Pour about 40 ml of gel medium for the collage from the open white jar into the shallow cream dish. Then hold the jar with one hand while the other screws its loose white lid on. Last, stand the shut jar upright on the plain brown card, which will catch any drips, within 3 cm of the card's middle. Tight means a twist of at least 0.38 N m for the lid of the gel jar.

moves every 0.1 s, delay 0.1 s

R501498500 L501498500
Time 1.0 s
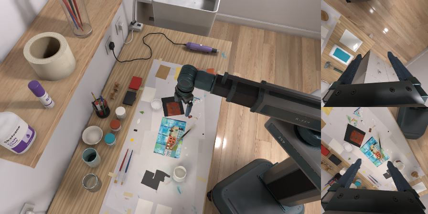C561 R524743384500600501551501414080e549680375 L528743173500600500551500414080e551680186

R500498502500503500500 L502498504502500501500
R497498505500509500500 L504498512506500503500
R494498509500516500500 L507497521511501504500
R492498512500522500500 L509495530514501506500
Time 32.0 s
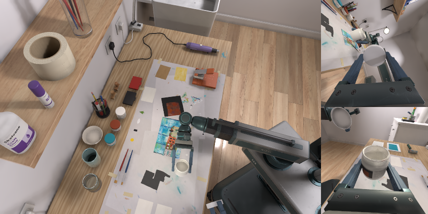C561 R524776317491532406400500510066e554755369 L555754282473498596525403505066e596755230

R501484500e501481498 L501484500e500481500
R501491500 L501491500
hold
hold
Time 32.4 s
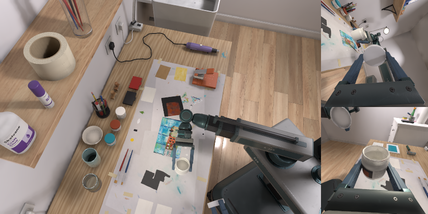C561 R524772317491534406400500510066e554750368 L554750282473500596525403507066e596750230

R487499505501503502500
R471500511502506503500
R453504520504510506500
R441508527506512508500
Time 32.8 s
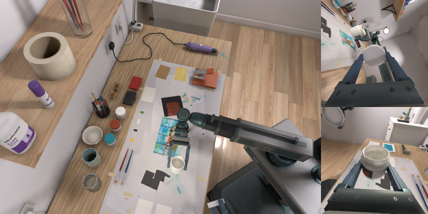C561 R513773322482536408402495517066e549750371 L554750282473500596525403507066e596750230

R436511532508513510500
R436512534510513511500
R438511536511512512500
R438509537512512512500
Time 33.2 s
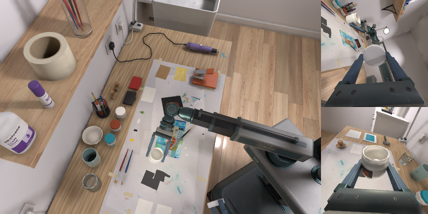C561 R486778336461544419408478532066e535750378 L554750282473500596525403507066e596750230

R438506538511513512500
R438503538510513512500
R438500538510513511500
R438498538509513511500
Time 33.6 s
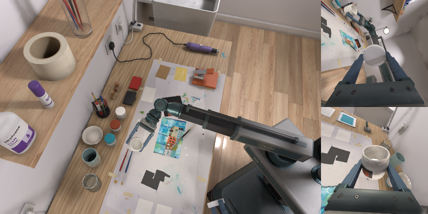C561 R460780352441547434420458542066e521750384 L554750282473500596525403507066e596750230

R438496537509513511500
R437495536510514510500
R436497535512514510500
R437499533515513509500
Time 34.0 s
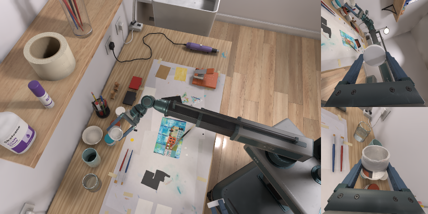C561 R433779367424546454435441548066e505750387 L554750282473500596525403507066e596750230

R444502528520510508500
R453505522524507506500
R464507516527504504500
R474507511527501502500
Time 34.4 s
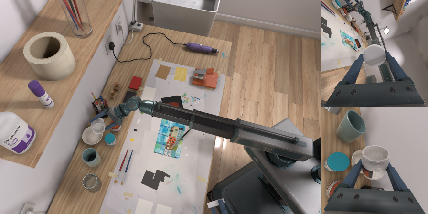C561 R412782377416550478445423532066e489750384 L554750282473500596525403507066e596750230

R482506508528499501500
R487505506528498501500
R491503505526497500500
R494501505524496499500
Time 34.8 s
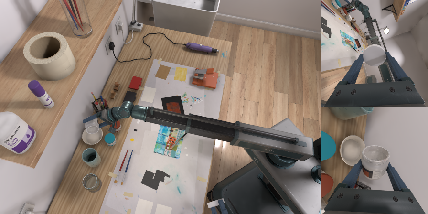C561 R405785380416555496445416498066e483750376 L554750282473500596525403507066e596750231

R496500504522496499500
R497499503520497499500
R498497502517497499500
R499497502514497500500
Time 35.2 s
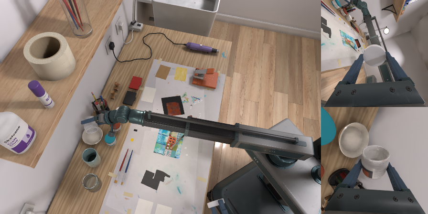C561 R403785381417555508445422472066e481750371 L554750282473500596525403507066e596750231

R500497502512498500500
R500497501509499500500
R500497500506499500500
R501497500503499500500
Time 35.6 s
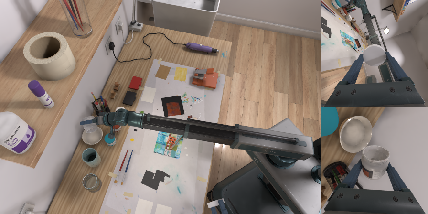C561 R403785382417555514445427460066e480750369 L554750282473500596525403507066e596750231

hold
R501498500501500500500
R501498500
hold
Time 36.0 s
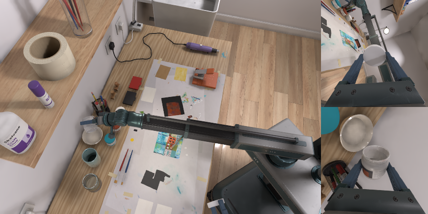C561 R403785382418555514445428458066e480750369 L554750282473500596525403507066e596750231

hold
hold
R502497499
R502497499500500501500
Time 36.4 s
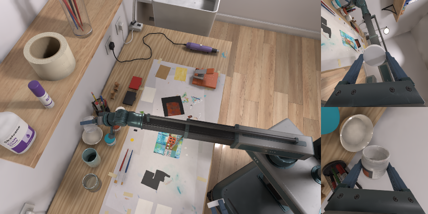C561 R403785382418555514445428459066e480750369 L554750282473500596525403507066e596750231

hold
hold
hold
hold
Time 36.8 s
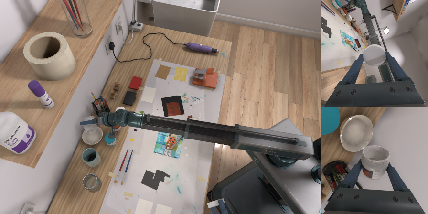C561 R403785382418555514445428459066e480750369 L554750282473500596525403507066e596750231

R501497499502498501500
R500497498504497501500
R500497498505497500500
R500497497505497500500
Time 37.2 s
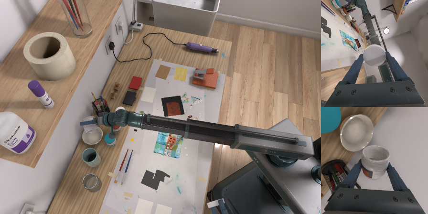C561 R403784381417554514446430454066e480750368 L554750282473500596525403507066e596750231

R500496497504497501500
R500496498504497501500
R500496498505497500500
R499497497505496500500
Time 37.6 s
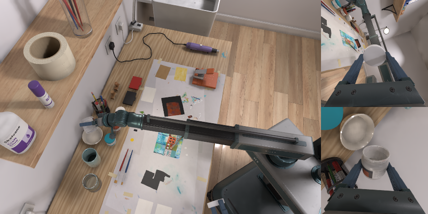C561 R402784381417553514448433447066e480750368 L554750282473500596525403507066e596750231

R499496497505496500500
R500496498505497501500
R500496498505497501500
R500497498505497500500
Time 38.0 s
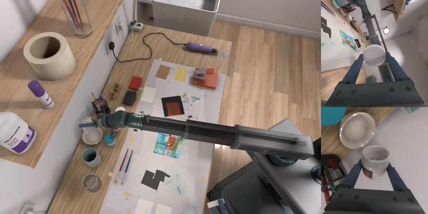C561 R401783380416553513451437440066e479750367 L554750282473500596525403507066e596750231

R500497498505497500500
R500497498505497500500
R501496498504497501500
R501496498504497501500
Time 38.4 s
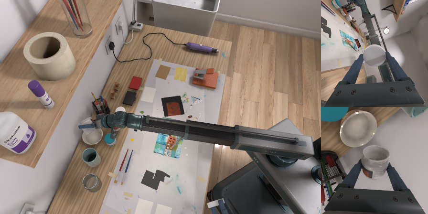C561 R401783379416552513454441434066e479750366 L554750282473500596525403507066e596750231

R501496498505497500500
R500497498505497500500
R500497498505497500500
R501496498505497501500
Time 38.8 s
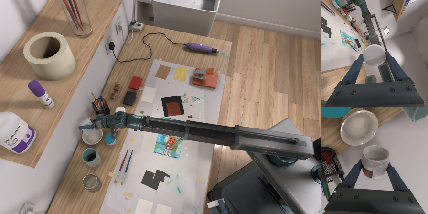C561 R401783378415551513457446428066e479750366 L554750282473500596525403507066e596750231

R501496498505497501500
R501496498505497501500
R500497499505497500500
R500497499505497500500
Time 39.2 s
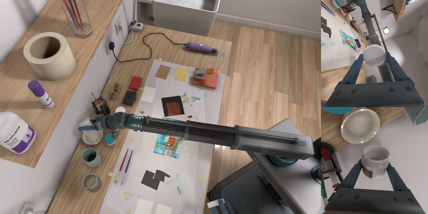C561 R400782378415550513460452422066e479750365 L554750282473500596525403507066e596750231

R501496498505497500500
R501496498505497501500
R501496498505497501500
R501497498505497500500
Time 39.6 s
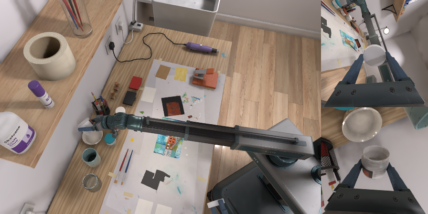C561 R400781377414549513463457417066e479750365 L554750282473500596525403507066e596750231

R501497498505497500500
R501496499504497501500
R501496499504497501500
R501496499505497500500
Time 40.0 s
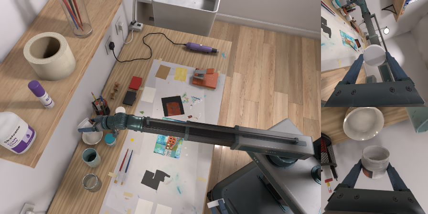C561 R400781376413549512467463413066e480750365 L554750282473500596525403507066e596750231

R501497498505497500500
R501496498505497500500
R501496498505498501500
R501496498505498501500
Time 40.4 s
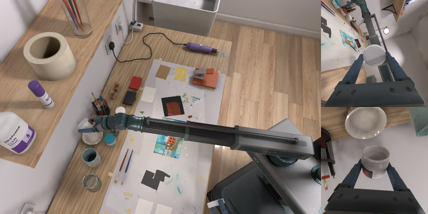C561 R400780376413548512470469410066e480750364 L554750282473500596525403507066e596750231

R501496498505497500500
R501497499505497500500
R501496499505497500500
R501496499505497501500
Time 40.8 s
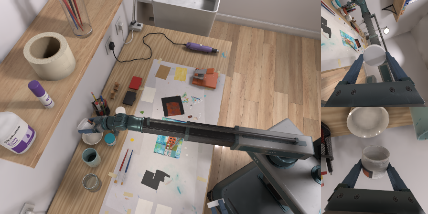C561 R400780375413547512474476406066e480750364 L554750282473500596525403507066e596750231

R501496498505497501500
R502497498505497500500
R502497498505498500500
R502496499505498501500
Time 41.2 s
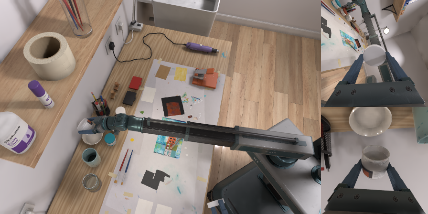C561 R400779375412547512478483404066e480750364 L554750282473500596525403507066e596750231

R501496499505497501500
R501496499505497500500
R501497499505497500500
R502496498505497500500
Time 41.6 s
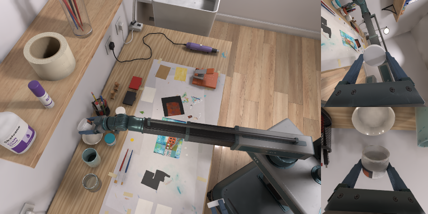C561 R400779374412546512482490402066e481750363 L554750282473500596525403507066e596750231

R502496499505498501500
R502496499505498501500
R501496499506497500500
R501497499505497500500
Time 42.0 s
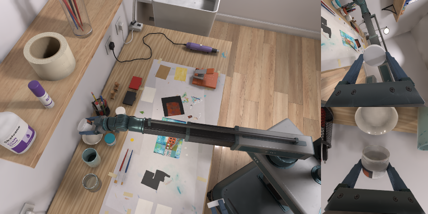C561 R400778374411545512486498401066e481750363 L554750282473500596525403507066e596750231

R501497499
R502497499501500501500
hold
hold
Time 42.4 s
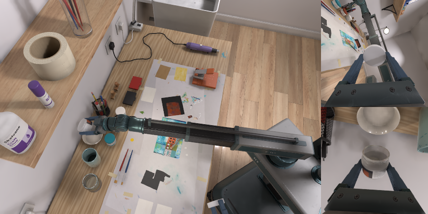C561 R400778374411544512487500401066e481750363 L554750282473500596525403507066e596750231

hold
hold
R501498500
hold
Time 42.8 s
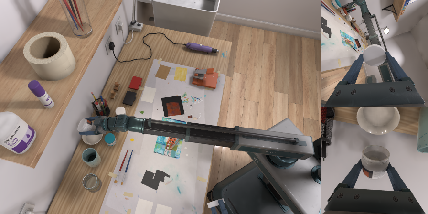C561 R400778374411544512487500401066e481750363 L554750282473500596525403507066e596750231

hold
hold
hold
hold
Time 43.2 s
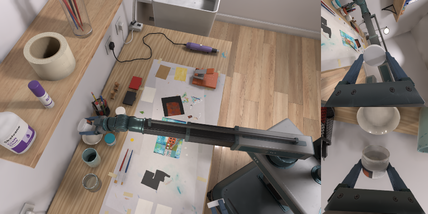C561 R400778374411544512487500401066e481750363 L554750282473500596525403507066e596750231

hold
hold
hold
hold
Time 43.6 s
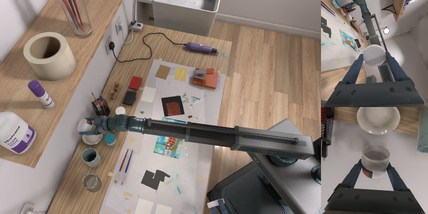C561 R400778374411544512487500401066e481750363 L554750282473500596525403507066e596750231

hold
hold
hold
hold
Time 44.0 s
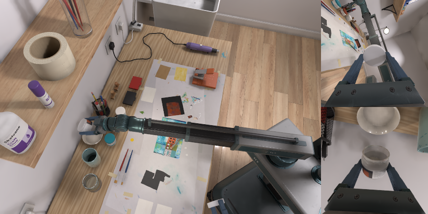C561 R400778374411544512487500401066e481750363 L554750282473500596525403507066e596750231

hold
hold
hold
hold
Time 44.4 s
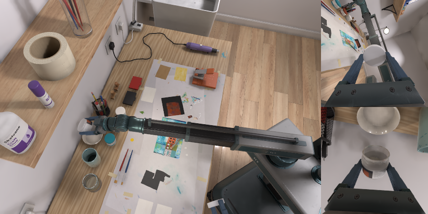C561 R400778374411544512487500401066e481750363 L554750282473500596525403507066e596750231

hold
hold
hold
hold
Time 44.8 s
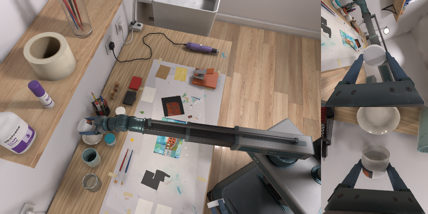C561 R400778374411544512487500401066e481750363 L554750282473500596525403507066e596750231

hold
hold
hold
hold
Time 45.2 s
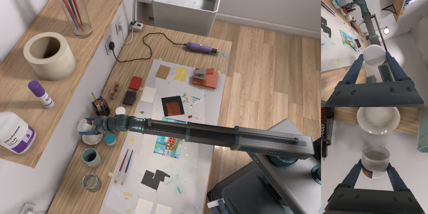C561 R400778374411544512487500401066e481750363 L554750282473500596525403507066e596750231

hold
hold
hold
hold
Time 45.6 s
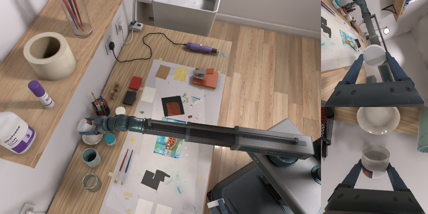C561 R400778374411544512487500401066e481750363 L554750282473500596525403507066e596750231

hold
hold
hold
hold
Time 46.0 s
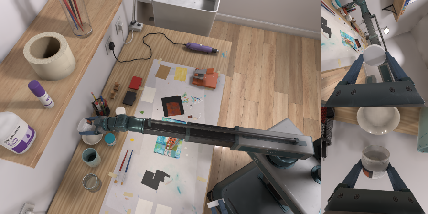C561 R400778374411544512487500401066e481750363 L554750282473500596525403507066e596750231

hold
hold
hold
hold
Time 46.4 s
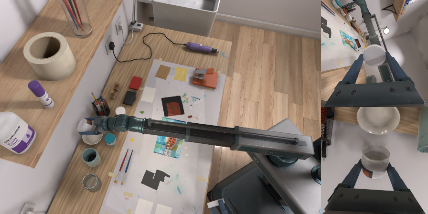C561 R400778374411544512487500401066e481750363 L554750282473500596525403507066e596750231

hold
hold
hold
hold
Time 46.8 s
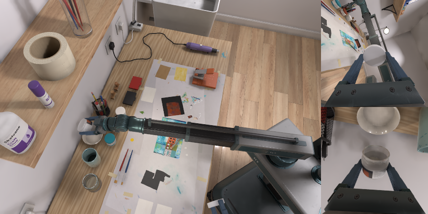C561 R400778374411544512487500401066e481750363 L554750282473500596525403507066e596750231

hold
hold
hold
hold
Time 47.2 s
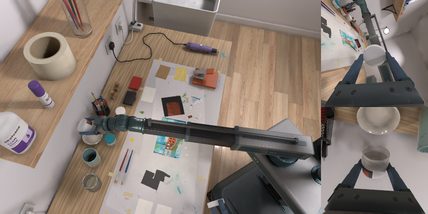C561 R400778374411544512487500401066e481750363 L554750282473500596525403507066e596750231

hold
hold
hold
hold
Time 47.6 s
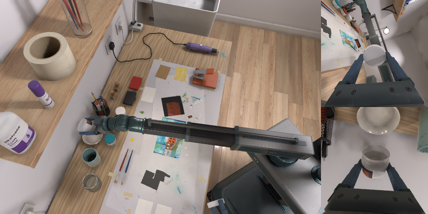C561 R400778374411544512487500401066e481750363 L554750282473500596525403507066e596750231

hold
R496483476515491506500
R491469452530483512500
R492460438538480515500
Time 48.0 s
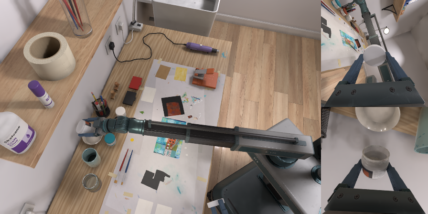C561 R398773364407536509498519402066e482750356 L554750282473500596525403507066e596750230

R497467454536484512500
R511510529521495493500
R520545589506506477500
R506512528500502494500
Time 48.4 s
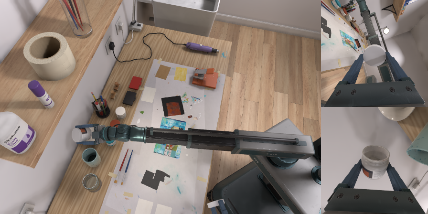C561 R401775372409539511510549413066e484750361 L554750282473500596525403507066e596750231

R489464436501493517500
R498487473500499505500
R515532565498508484500
R505509526499502496500 L501499503
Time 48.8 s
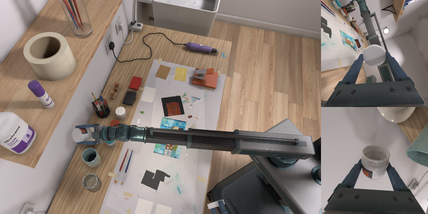C561 R401775372409539512510549413066e483750361 L554750282473500596525403507066e596750231

R489464436501492517500
R498487472501498505500
R515531564498508483500
R505508526499502495500
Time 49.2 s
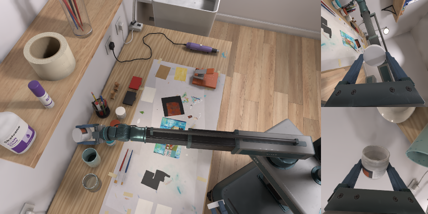C561 R401775372409539511510549413066e484750361 L554750282473500596525403507066e596750230

R488463436502493517500
R498486473501499505500
R515531563498507483500
R506508526499501495500
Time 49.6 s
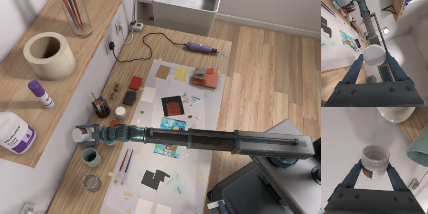C561 R401775372409539511510549413066e484750361 L554750282473500596525403507066e596750230

R488463436502493517500
R498486473501499505500
R516535570498508481500
R513533568497506483500
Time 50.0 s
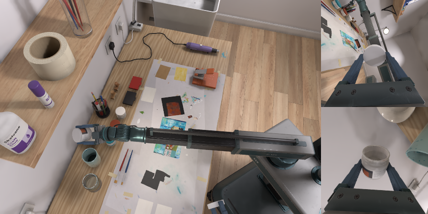C561 R401776373409540512510549413066e483750362 L554750282473500596525403507066e596750230

R499502499500500498500
R495489470502498504500
R498492486
hold
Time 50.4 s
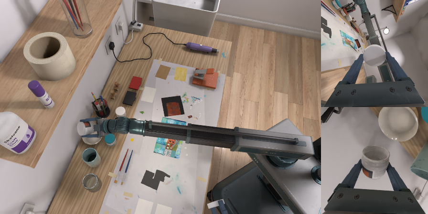C561 R400776371410541511511549413066e482750360 L554750282473500596525403507066e596750230

hold
R502497500
hold
hold
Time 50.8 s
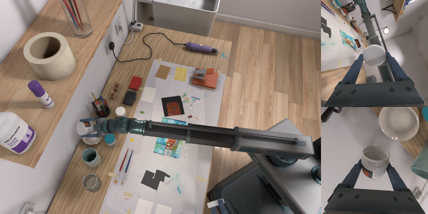C561 R400776371410541511511549413066e482750360 L554750282473500596525403507066e596750230

hold
hold
hold
hold
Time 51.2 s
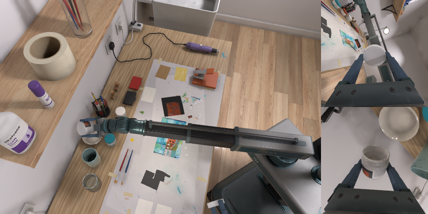C561 R400776371410541511511549413066e482750360 L554750282473500596525403507066e596750230

hold
R500489503486506506500
R499480506472512512500
R499475508466514515500
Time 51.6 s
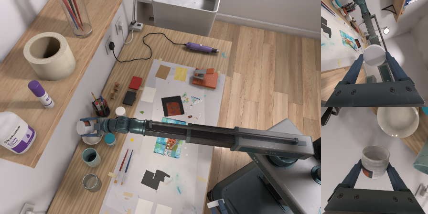C561 R400773372407536511501532405066e483750362 L554750282473500596525403507066e596750230

R510481505467513512500
R565518495477509493500
R605546487489504477500
R531510496498501494500
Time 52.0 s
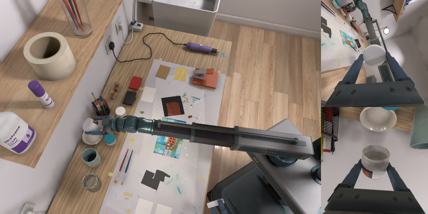C561 R422779371411545512487500401066e503750360 L554750282473500596525403507066e596750230

R436466508502500516500
R473492503501500504500
R564531491499500483500
R528503496500500496500
